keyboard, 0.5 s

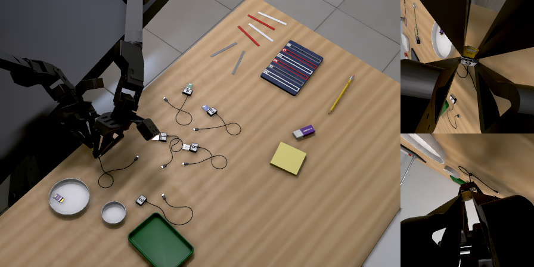R -186 1221 748, 57 38 -73, 36 68 63, 14. L -164 1235 726, -38 73 -57, 35 68 65, 24. Camera 1279, 6 84 54, 100 -7 0

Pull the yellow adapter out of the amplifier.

R> a6 r6 w25 q3 x10 L> d37 f4 s4 q3 x10
